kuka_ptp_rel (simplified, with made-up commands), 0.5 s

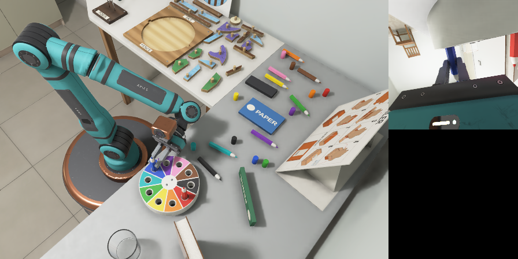R joints -12 -17 138 -67 101 125, 380 -139 82, -17 -96 -24, 98 -17 0, 19. Base. Camera 704 -513 1027, -22 50 -84, 92 39 -1

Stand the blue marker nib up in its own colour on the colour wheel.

PTP_REL {A1 0.07, A2 0.08, A3 0.12, A4 -0.01, A5 -0.14, A6 0.16}
GRIP(34.0)
